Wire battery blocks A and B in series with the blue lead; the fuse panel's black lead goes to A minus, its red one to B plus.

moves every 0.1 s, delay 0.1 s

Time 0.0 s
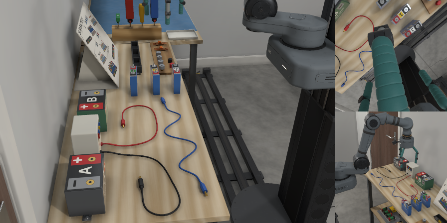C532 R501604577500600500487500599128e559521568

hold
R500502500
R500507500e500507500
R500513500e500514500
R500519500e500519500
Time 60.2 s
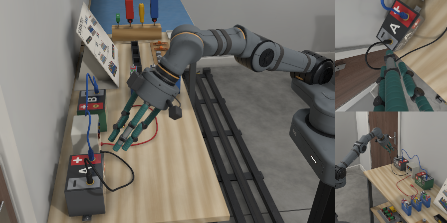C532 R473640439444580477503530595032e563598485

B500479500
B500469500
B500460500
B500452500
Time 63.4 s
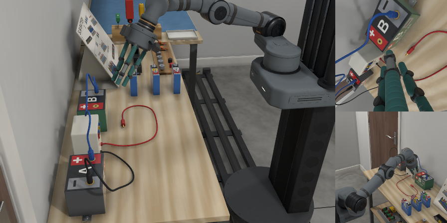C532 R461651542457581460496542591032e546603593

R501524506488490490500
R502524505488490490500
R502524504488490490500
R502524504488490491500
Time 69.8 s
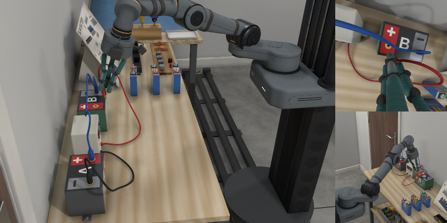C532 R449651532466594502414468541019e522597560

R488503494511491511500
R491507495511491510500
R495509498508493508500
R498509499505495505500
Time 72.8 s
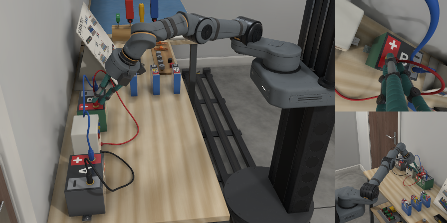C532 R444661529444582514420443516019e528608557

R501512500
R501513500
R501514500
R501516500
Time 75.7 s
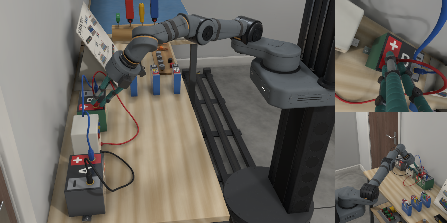C532 R443662529442581514421441516026e529609558

R503492498
R508484497500499501500
R515476497
R522471499
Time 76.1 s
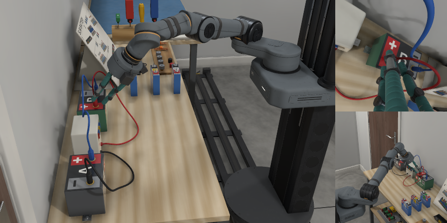C532 R445657528442580514421440515032e531607558

R527468500
R529469501
R527472503
R520480503e513487504
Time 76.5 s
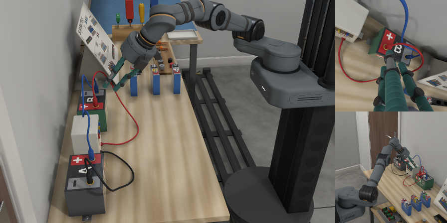C532 R457644528441580513422440515032e539597560

R509491502e506496501
hold
R499501500
hold
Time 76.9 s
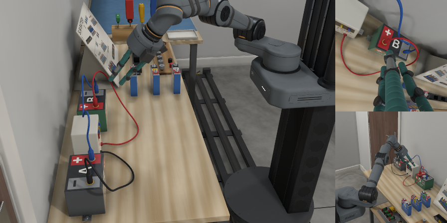C532 R461640529441580513421440515032e543594562

hold
hold
hold
hold
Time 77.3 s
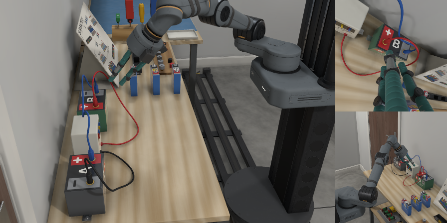C532 R461640529442580514421440515032e542594561

hold
hold
hold
hold
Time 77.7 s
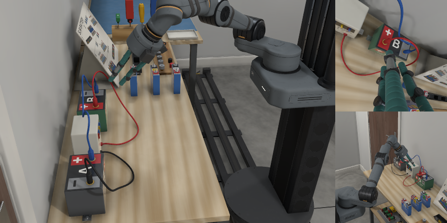C532 R461640529442580514421440515032e542594562

done
